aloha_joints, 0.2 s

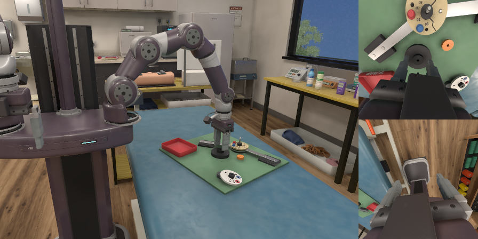R joints -22 -6 23 108 0 55 22, 341 -74 277, 0 0 -100, 0 -100 0, 94. L joints 92 34 27 90 0 28 6, 44 598 57, 0 1 -100, 99 16 0, 48. Torso joints 602. Base. Camera 943 119 518, -90 29 -33, 30 95 1
[1.611, 0.599, 0.476, 1.565, 0.007, 0.493, 0.111, 0.51, -0.381, -0.112, 0.399, 1.889, 0.000, 0.966, 0.382, 1.00, 0.602, 0.000, 0.000, 0.000]

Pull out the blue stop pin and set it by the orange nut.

[1.622, 0.591, 0.422, 1.520, 0.006, 0.601, 0.129, 0.38, -0.384, -0.111, 0.399, 1.888, -0.001, 0.966, 0.384, 1.00, 0.602, 0.000, 0.000, 0.000]
